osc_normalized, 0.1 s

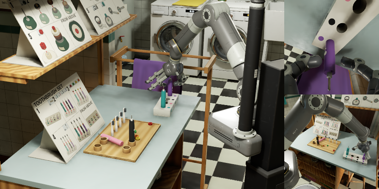R 755 -56 953, 34 -8 -94, 29 96 2, 39, tips 0 -33 158, 30 124 157, 0 30 160, -30 125 157. Camera -1173 1296 1867, 79 -48 -38, -52 -86 0

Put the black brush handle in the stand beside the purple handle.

[-0.088, 0.077, 0.057, 0.000, 0.000, 0.000, 0.48, 0.000, 0.000, 0.000, 0.000, 0.000, 0.000, 0.000, 0.000, 0.000, 0.000, 0.000, 0.000]
